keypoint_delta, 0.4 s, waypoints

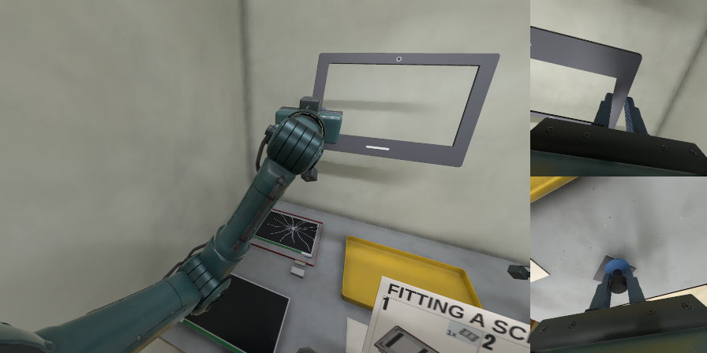R 683 543 183, 23 96 -15, 51 1 86, 25. L 110 118 437, 34 4 94, -94 0 34, 22. Base. Camera 590, 0 55 84, 100 0 0

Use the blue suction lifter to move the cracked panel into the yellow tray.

R437488576513503521486503513 L500500500509500497492500504 B500500500
